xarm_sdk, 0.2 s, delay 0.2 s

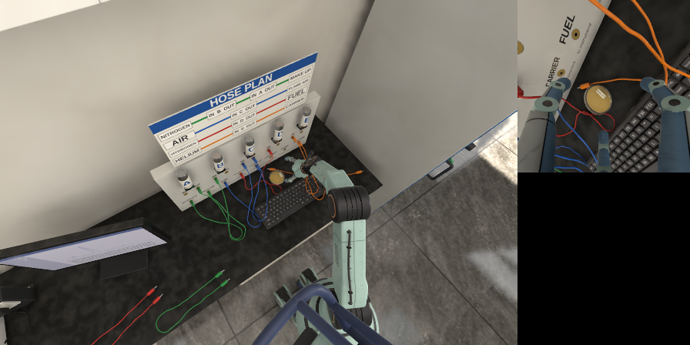R 569 -239 115, 49 0 -87, -87 0 -49, 116, tips 0 -64 153, 58 34 148, -58 33 148. Base. Camera 168 242 1216, 39 -26 -89, -53 -85 1
arm.set_servo_cartesian([568.5, -238.7, 115.3, -150.5, 0.1, -90.0])
arm.set_gripper_position(694)
arm.move_thumb(0.0, -63.7, 152.8)
arm.move_index(58.4, 33.7, 148.4)
arm.move_middle(-58.1, 33.2, 148.3)
base.move(0.0, 0.0, 0.0)

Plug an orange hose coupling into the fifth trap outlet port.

arm.set_servo_cartesian([568.3, -239.1, 115.8, -150.5, 0.1, -90.3])
arm.set_gripper_position(850)
arm.move_thumb(0.0, -79.1, 146.6)
arm.move_index(67.5, 39.2, 146.6)
arm.move_middle(-67.7, 39.1, 146.3)
base.move(0.0, 0.1, 0.0)
